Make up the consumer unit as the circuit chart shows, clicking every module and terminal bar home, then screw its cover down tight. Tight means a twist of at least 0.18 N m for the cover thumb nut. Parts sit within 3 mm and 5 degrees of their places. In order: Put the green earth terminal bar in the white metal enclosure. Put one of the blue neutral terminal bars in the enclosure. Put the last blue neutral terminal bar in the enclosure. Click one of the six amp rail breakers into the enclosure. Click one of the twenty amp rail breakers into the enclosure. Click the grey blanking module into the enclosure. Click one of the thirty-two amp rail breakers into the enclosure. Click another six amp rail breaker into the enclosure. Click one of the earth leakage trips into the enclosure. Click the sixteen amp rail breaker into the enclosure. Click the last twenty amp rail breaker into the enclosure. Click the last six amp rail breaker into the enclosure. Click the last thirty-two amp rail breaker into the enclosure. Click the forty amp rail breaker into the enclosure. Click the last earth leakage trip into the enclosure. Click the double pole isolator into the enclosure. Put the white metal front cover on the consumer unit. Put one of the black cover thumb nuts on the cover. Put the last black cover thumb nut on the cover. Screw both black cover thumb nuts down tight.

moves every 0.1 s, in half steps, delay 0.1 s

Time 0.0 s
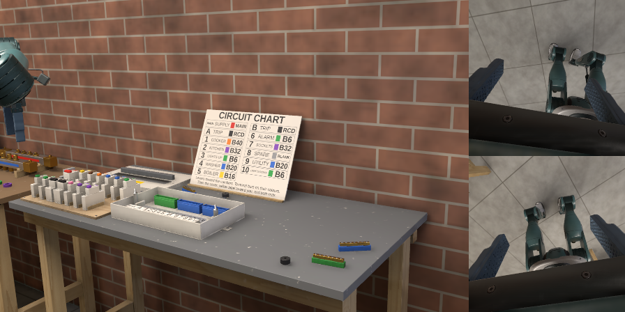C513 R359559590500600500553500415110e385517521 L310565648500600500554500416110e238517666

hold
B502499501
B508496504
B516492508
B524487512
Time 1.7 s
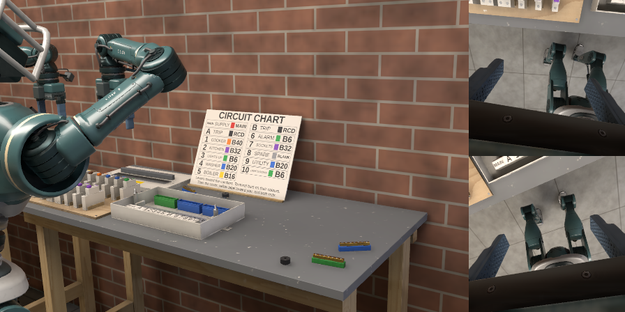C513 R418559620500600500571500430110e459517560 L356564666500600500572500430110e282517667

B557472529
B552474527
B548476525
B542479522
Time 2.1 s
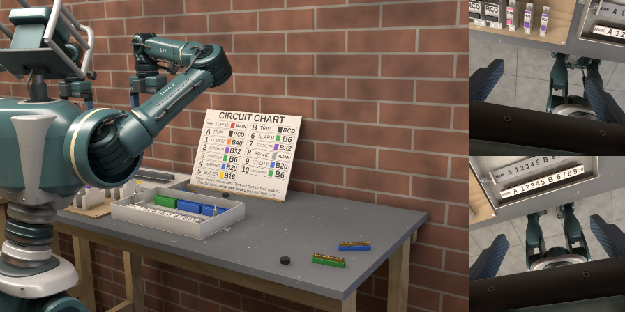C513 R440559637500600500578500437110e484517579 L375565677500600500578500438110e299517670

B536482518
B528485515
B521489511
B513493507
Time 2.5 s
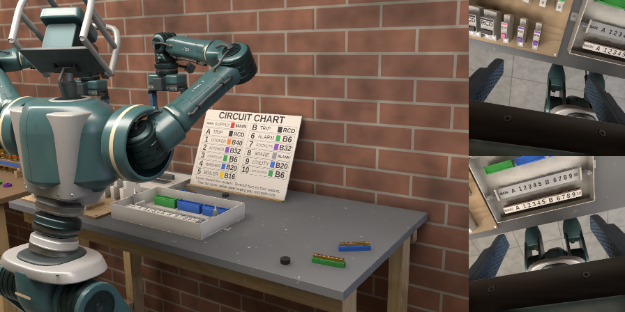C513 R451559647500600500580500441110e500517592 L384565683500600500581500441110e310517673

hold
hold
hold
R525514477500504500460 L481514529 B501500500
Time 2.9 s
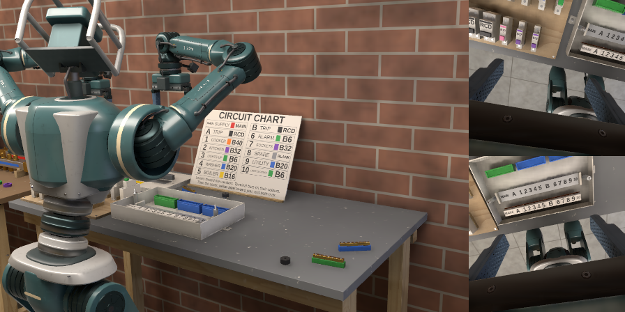C513 R453559649500600500581500442110e503517595 L385565684500600500582500442110e312517674

R556530454500510500460 L461528563
R578544436500522500460 L446540587
R586548424500532500460e561534400 L435546600
R591550417500540500460e554540388 L429548604
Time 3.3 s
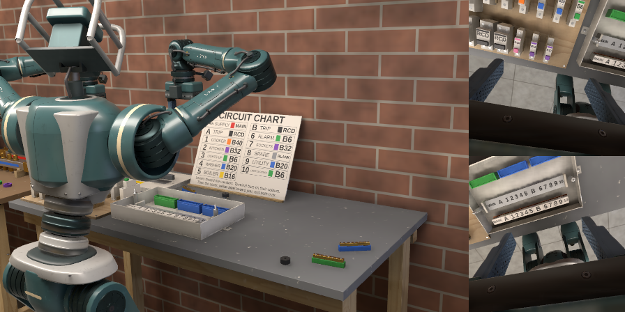C513 R465566639500600501574501433085e512521585 L377571698500600500582499442110e307525676

R592550420500542500460e545548384 L432548601
R594550421498544499460e534554385 L443540588
R594550419498544499468e523558381 L454532571
R592550418498544499500 L473518541
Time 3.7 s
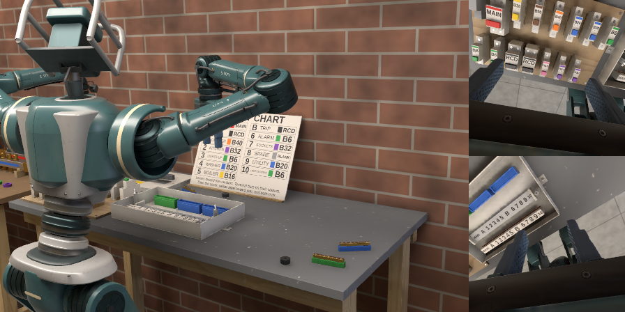C513 R485577621500600501549501413049e522531561 L365580718501600499582499442110e303536677

R592550420500544500500
R594552421500544500500
R594550421498544499500
R592552418498544499500
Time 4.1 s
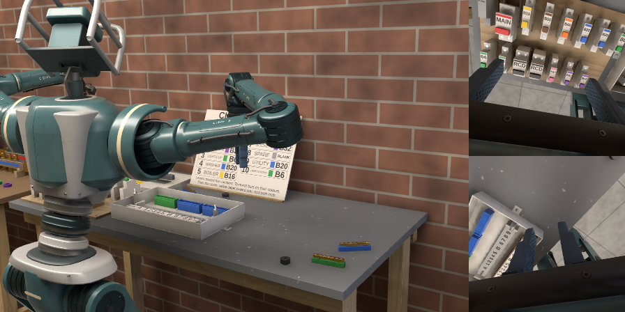C513 R502586606499600501523501403031e522546535 L363581721501600500582499442110e303538678

R592550420499544497500
R594550421499544497500
R596550419499544497500
R596550421501544498500e457538447
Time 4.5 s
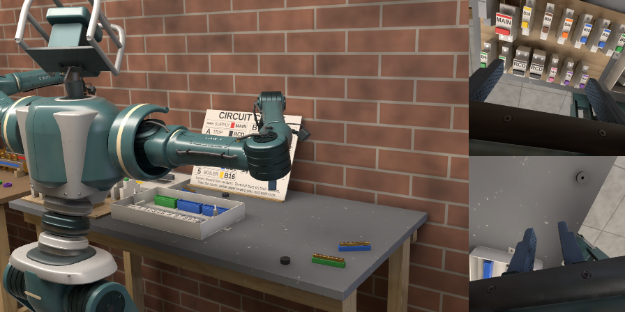C513 R524599586500600500486500401031e514559516 L363581721501600500582499442110e303537677

R596550421500544500500e464534458
R596550421500540500500e471524469
R588550425499534497500e479514480
R572558441499522497500
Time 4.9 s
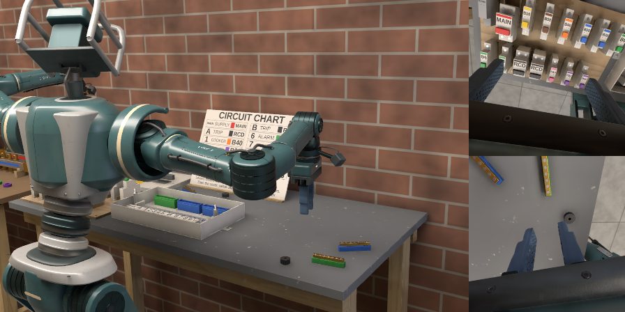C513 R543610569499600500457500410031e506566506 L363581721501600500582500442110e303538677

R556568456501510498500
R534568476501504498500
R514558490
R504534499
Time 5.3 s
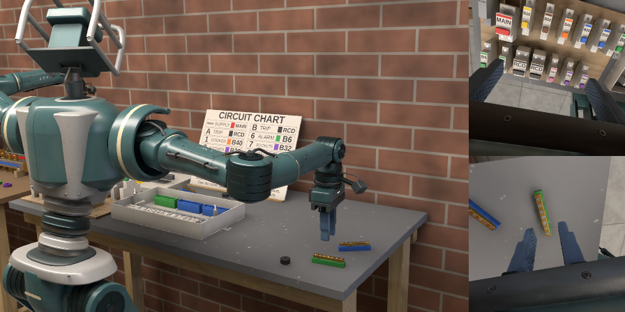C513 R552624561500600500450500414031e504566504 L363581721501600500582500442110e303538677

hold
R500500500
hold
R499500502
R498502506
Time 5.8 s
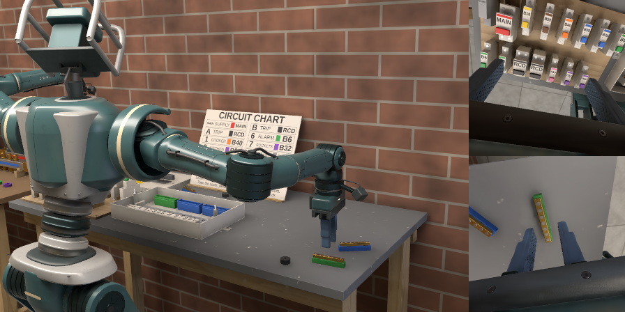C513 R553627561500600500450500413031e504566504 L363581721501600500582500442110e303538677

R499506510
R499514510
R499524508
R499536504
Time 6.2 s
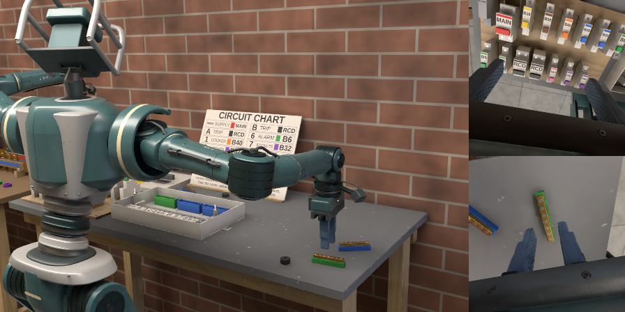C513 R552629562500600500450500413031e505565505 L363581721501600500582500442110e303538677

R500544500e504504506
R500540500
R502526501500500500476
R500512500
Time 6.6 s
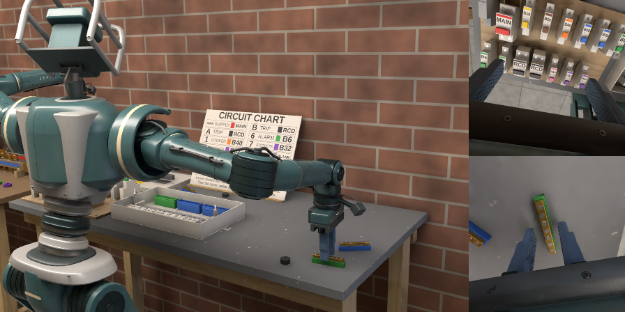C513 R552637563500600500450500413031e506566506 L363581721501600500582500442110e303538677

R500504500
hold
hold
hold
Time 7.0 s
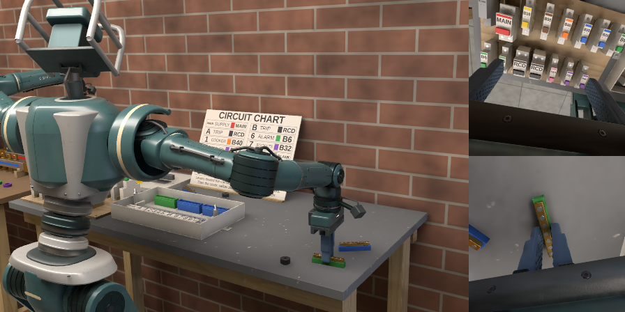C513 R552638563500600500450500413013e506565507 L363581721501600500582500442110e303538677

R500494500
R500464500
R500430500
R497406501
R494404504
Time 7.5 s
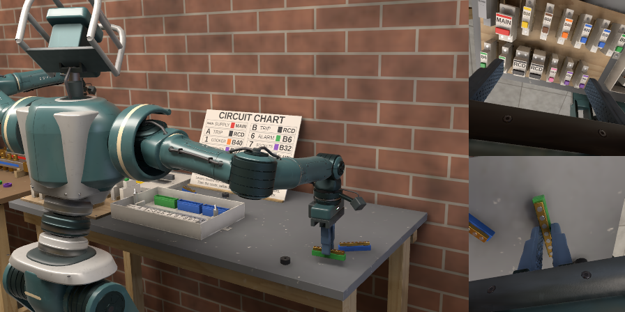C513 R552631563500600500450500414013e505566506 L363581721501600500582500442110e303538677

R481422519
R463448540e511502512
R441474566
R421492587
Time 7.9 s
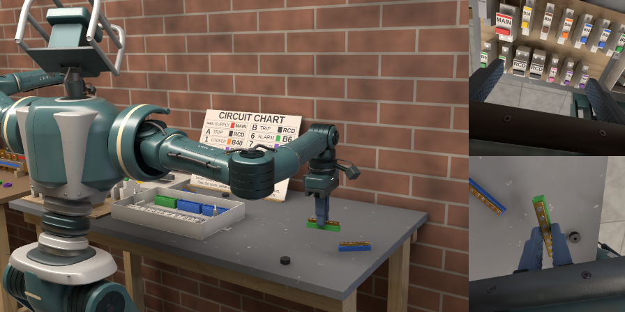C513 R550615565500600500450500414013e506565506 L363581721501600500582500442110e303538677

R410500593499502502500
R409500595
R409500595502504501500
R409502595
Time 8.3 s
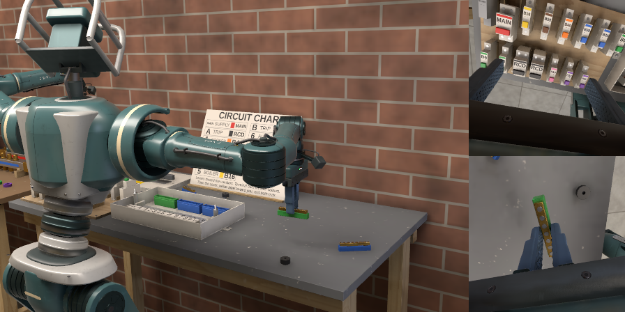C513 R531613586500600499449500414013e513561514 L363581721500600500582500442110e303538678

R409502595502502501500e543456589
R411500596501504503500e542452604
R411498596e535454616
R409502595e525460628
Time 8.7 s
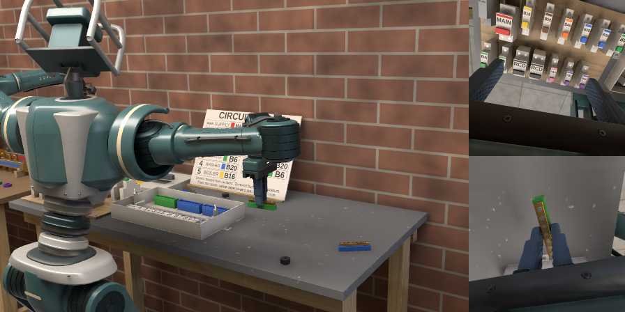C513 R512613606501600500447500415013e522552533 L363581721500600500582500442110e303537677

R409502597502502501500
R410500598500504500500
R409500597
R409500597502504501500
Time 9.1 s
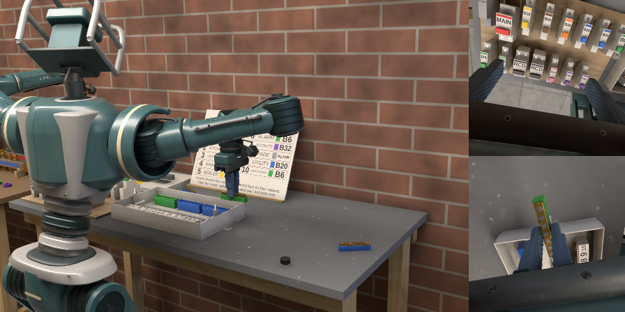C513 R495613624500600500446500416013e526545561 L363581721500600500582500442110e303538678

R411500596e466484628
R411500596502502501500e454486624
R410500598502502501500e443494620
R411500596501504503500e435502611
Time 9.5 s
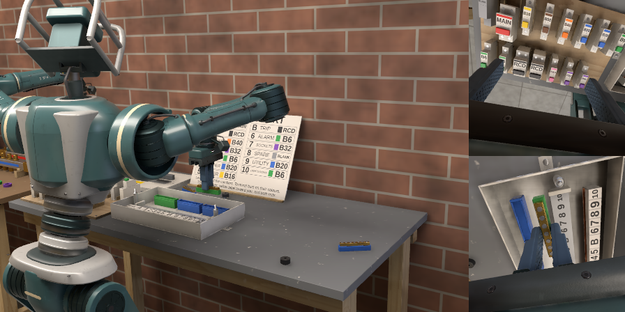C513 R474613647501600500444500417013e518541590 L363581721500600500582500442110e303537678

R410498598e428504602
R411498596502502501500
R412500594503502499500
R415502591
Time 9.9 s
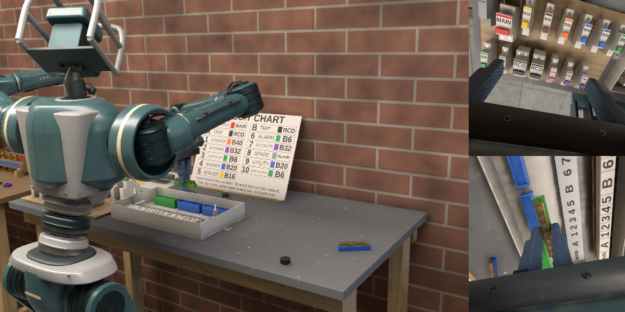C513 R455613667500600499442499418013e503542613 L363581721500600500582500442110e303537677

R430516577502502501500
R450532559
R472548537
R487550519
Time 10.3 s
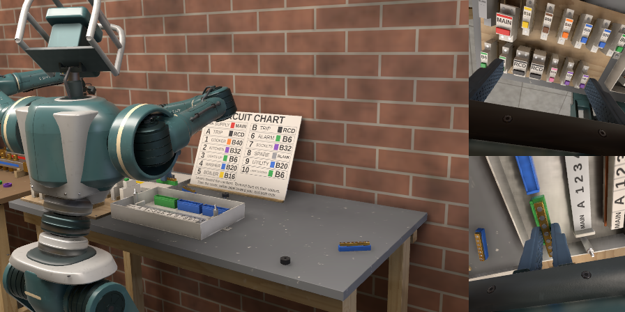C513 R440616683500600499441500419013e486547626 L362581721500600500582500442110e303537678

R497534508
hold
hold
hold
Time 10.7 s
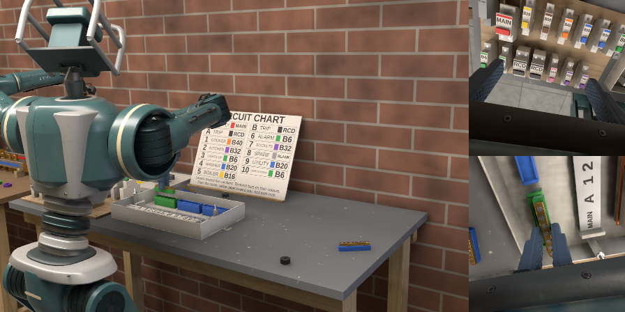C513 R438624686500600500441500419013e483552628 L363581721501600500582500442110e303537677

hold
R501512509498500499500
R503526516
R502528511
R501522504
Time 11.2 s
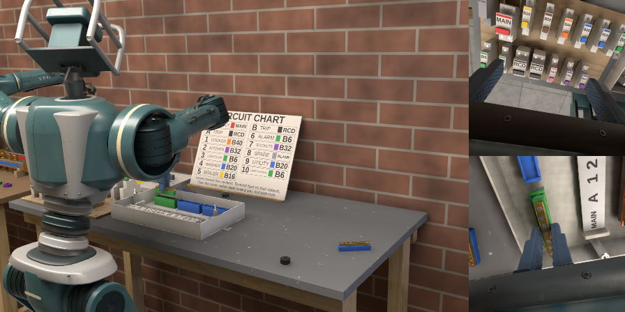C513 R439626687500600499441500419013e481554629 L363581721501600500582500442110e303538677

R500518500500500500500
R500518500
R500520500
R500526500
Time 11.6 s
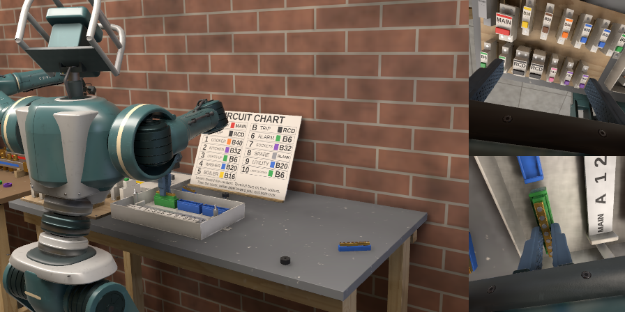C513 R439630688500600499441500419013e481556630 L363581721501600500582500442110e303537678

R500528500
R500530500
hold
R500528500
R500514500
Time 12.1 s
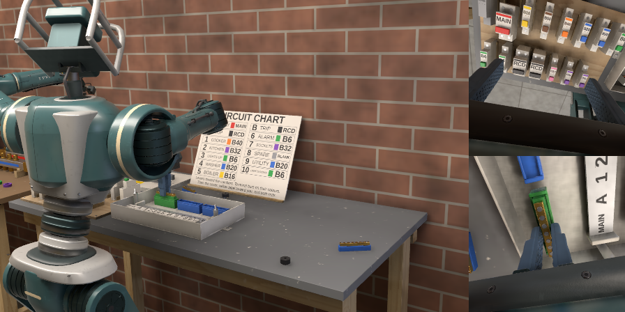C513 R439630688501600500441500419013e481556630 L362581721501600500582500442110e303537677

R500500500
R500496500
hold
hold
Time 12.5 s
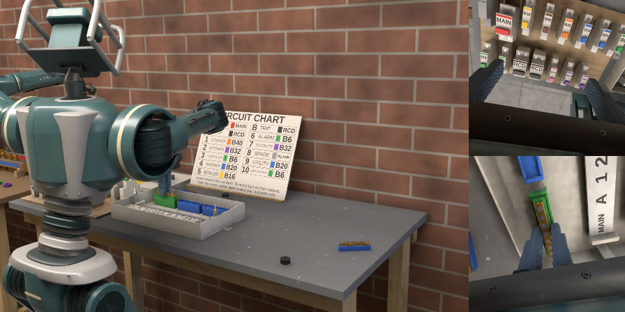C513 R439630688500600499441500419013e481556630 L363581722501600500582500442110e303538678

hold
R500496500499500502517
hold
R500498500
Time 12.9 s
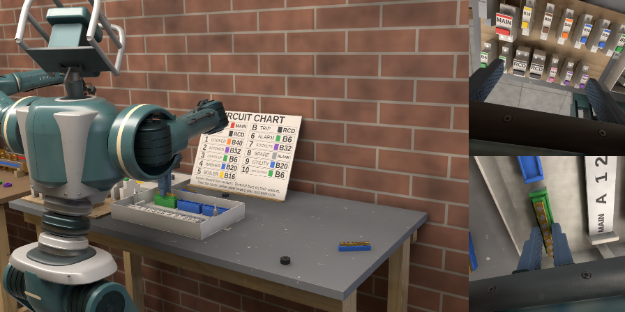C513 R439630688500600499441500419014e481556630 L363581722501600500582500442110e303537677

hold
hold
hold
R500496500
R503470499
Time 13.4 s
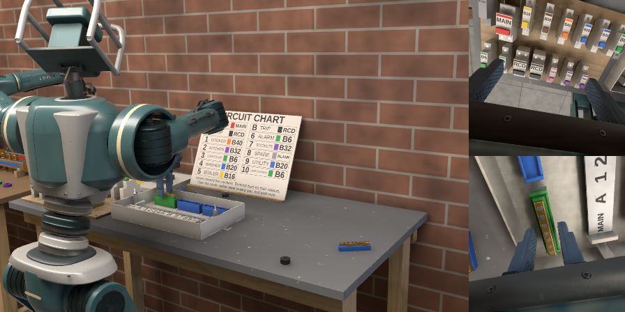C513 R439630688500600499441499419030e481556630 L363581721501600500582500442110e303537678

R508444494
R530440476
R555454458498498499500
R583474438498494499500e581466444
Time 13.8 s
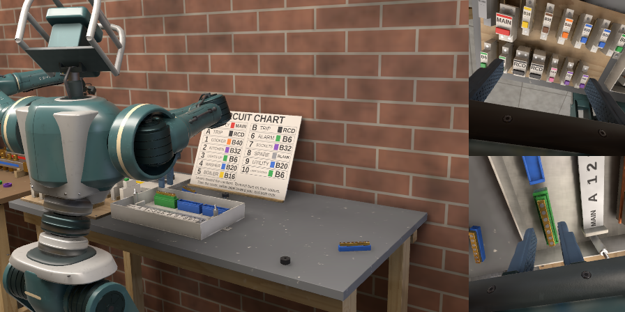C513 R441621686500600499441499419030e485551627 L362581721501600500582499442110e303537677

R598492426500488500500
R606500421500486500500
R609500420500484500500
R607500419500484500500
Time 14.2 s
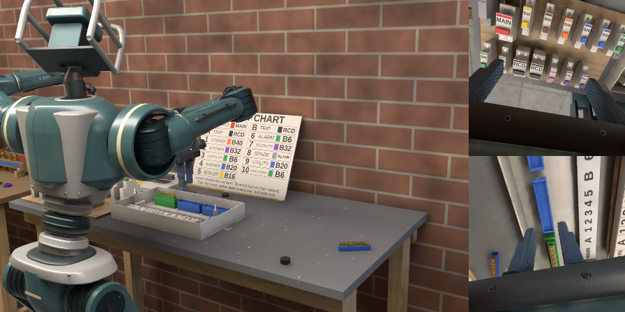C513 R458617673500600500446500416030e504545613 L363581721501600500582499442110e303537678

R607500419498484499500
R607500419498484499500
R606500421500482500500e547498391
R607502419500482500500
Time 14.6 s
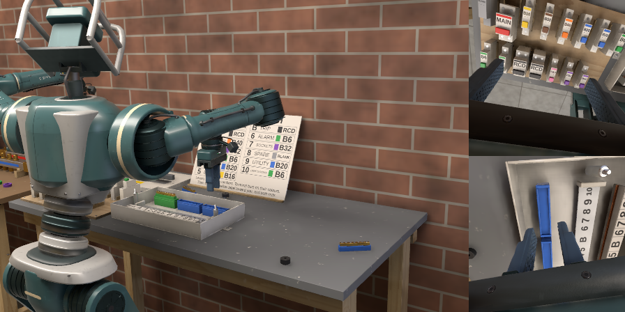C513 R483617654500600500457500410030e519546591 L363581721501600500582499442110e303537677

R607500419498484499500
R604500420498484499500
R606500423498484499500
R606500421501484498500
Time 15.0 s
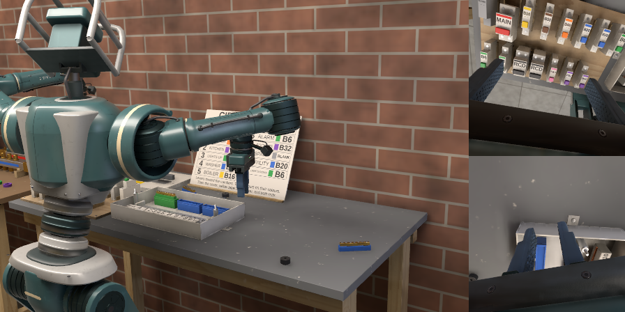C513 R506617636500600500469500405030e526547566 L363581721501600500582500442110e303538677

R607500419501484498500e496510403
R606500421500482500500
R606500423498482499500
R608500422499484497500
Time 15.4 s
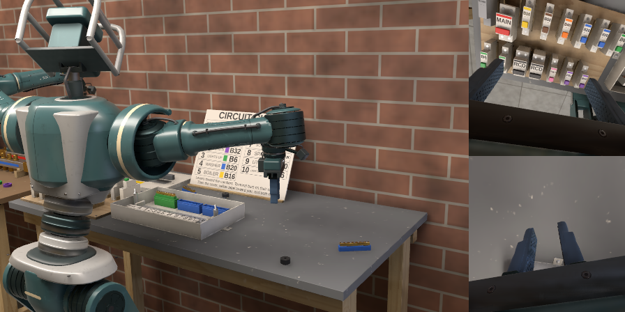C513 R528617619500600500481500402030e525550545 L363581721501600500582500442110e303537677

R606500421501484498500
R607500419500482500500
R606498421500482500500
R601500425499486497500
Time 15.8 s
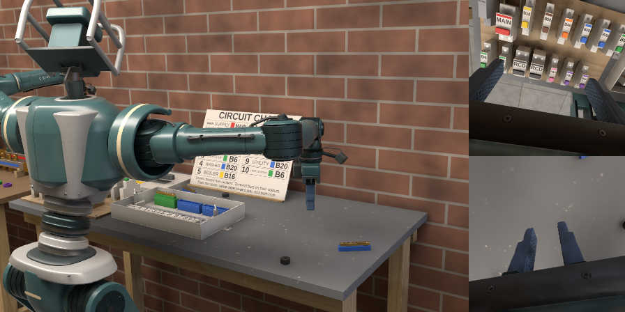C513 R551617602500600500493500400030e522554533 L363581721501600500582500442110e303538678

R592504431499490497500
R578518443
R556536460
R531552479e502502511
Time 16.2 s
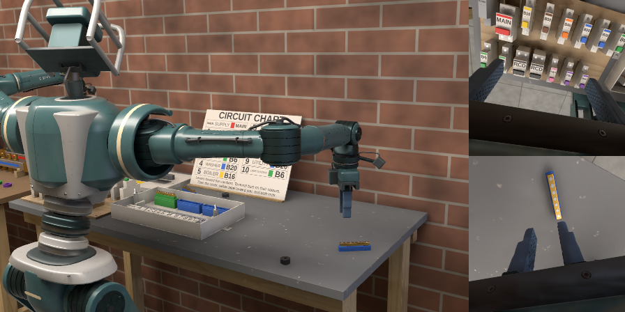C513 R570619586500600500500500400030e521556530 L363581721501600500582500442110e303538678

R513556492e504500512
R505534498
R501514498
hold
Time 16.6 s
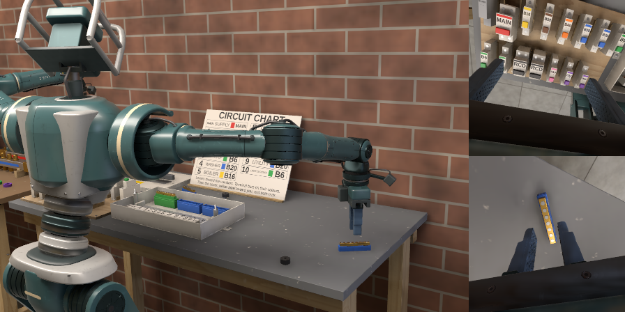C513 R574628583500600500501500400030e522557533 L363581721501600500582500442110e303537678

hold
R497514501
R496530501500498500500
R496540499
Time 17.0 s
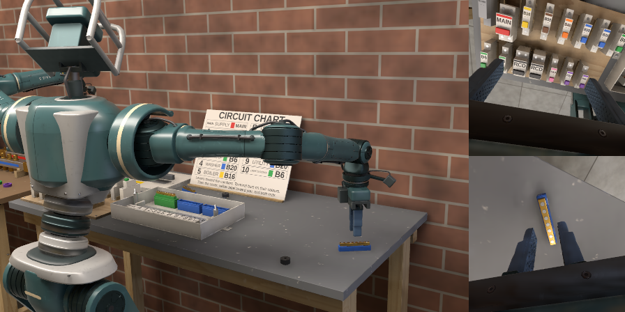C513 R574629583501600500501500400030e522557533 L363581721501600500582500442110e303537678

R500538500
R500532500
R500522500500500500477
R500512500
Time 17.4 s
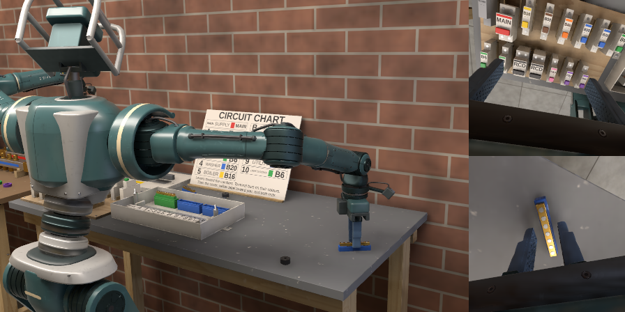C513 R574637583500600500501500400030e523558534 L363581721501600500582500442110e303537678

R500504500
hold
hold
hold
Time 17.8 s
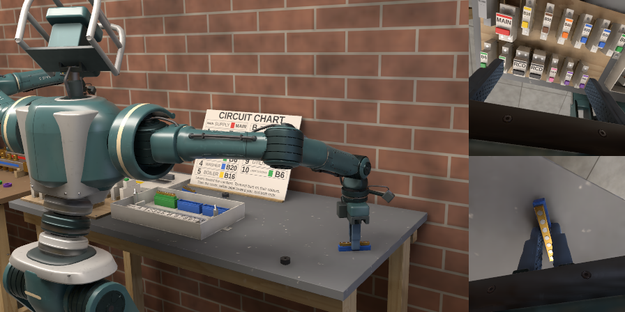C513 R574639583500600500501500400013e523559535 L363581721501600500582500442110e303537678

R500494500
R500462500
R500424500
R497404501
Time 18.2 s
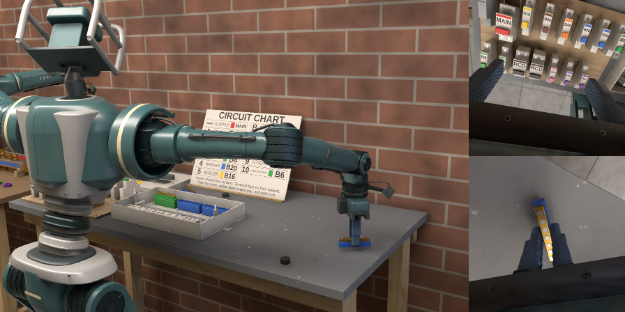C513 R574636583500600500502500400013e523558534 L363581721501600500582500442110e303537678

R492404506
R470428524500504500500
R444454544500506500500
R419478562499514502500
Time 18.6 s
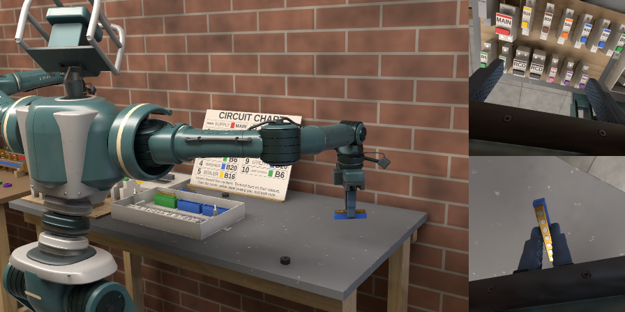C513 R570616586501600500500500400013e521556530 L363581721501600500582500442110e303537678

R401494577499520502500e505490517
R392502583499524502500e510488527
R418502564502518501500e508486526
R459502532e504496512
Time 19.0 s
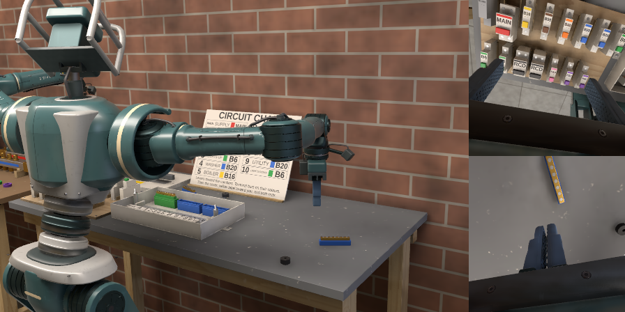C513 R549614603501600500486500401004e522554533 L363581722501600500582500442110e303537678

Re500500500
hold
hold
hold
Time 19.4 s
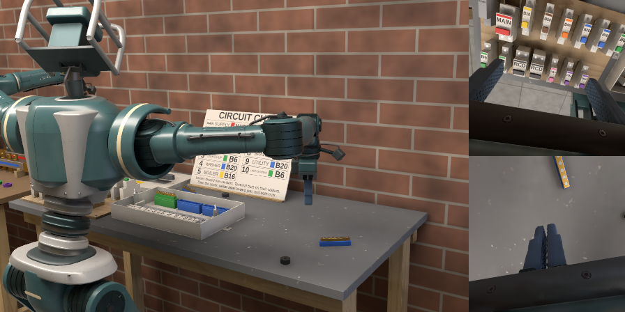C513 R547615605501600501484501401004e523553534 L363581721501600500582500442110e303537678

R500500500500500500540 L500500500
R500500500500500500540
R500500500500500500540
R500500500500500500540
R500500500500500500540
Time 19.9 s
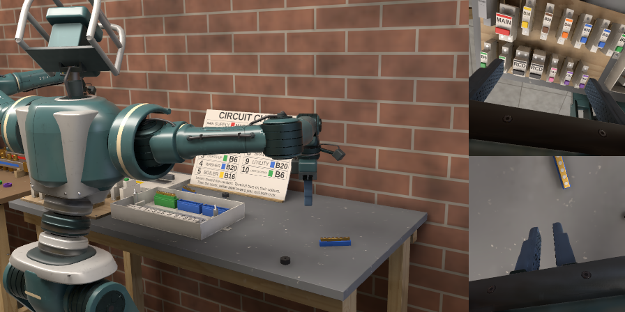C513 R547615605500600501484501401022e523553534 L363581721501600500582500442110e303537678

R500500500500500500539
hold
hold
hold
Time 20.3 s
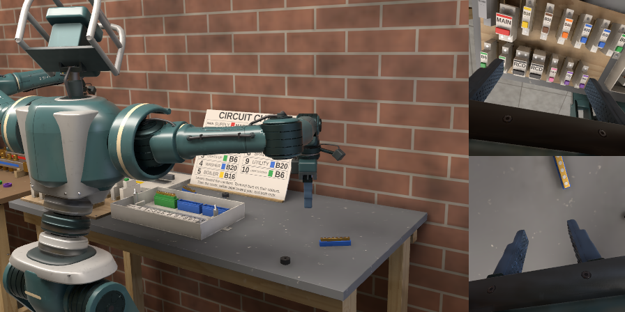C513 R547615605501600501484501401058e523553534 L363581721501600500582500442110e303537678

hold
hold
hold
R521518484500494500460
R543536468500488500500
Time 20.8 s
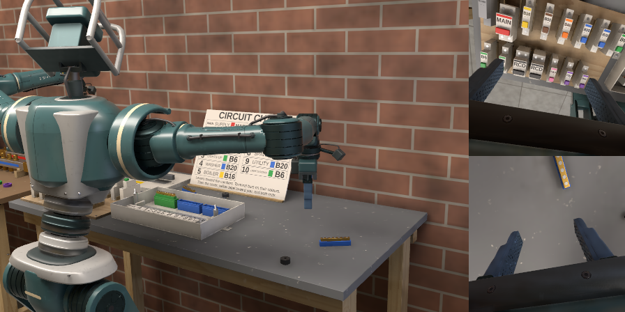C513 R547615605500600501484501401070e523553534 L363581721501600500582500442110e303537678

R558552457500484500500
R563554454498482499500
R554546460498486499500
R540532472500490500500
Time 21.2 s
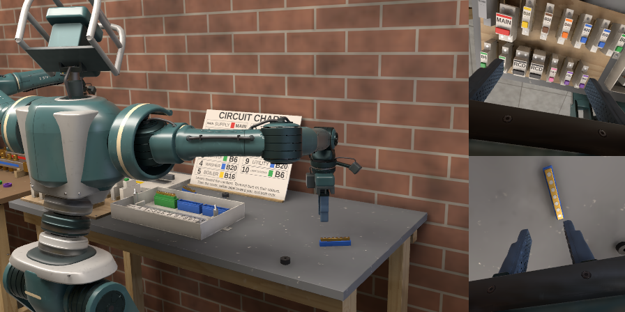C513 R558624596500600500495500400040e522556532 L363581721501600500582500442110e303537678

R520518486
R506506496
R500500500
hold
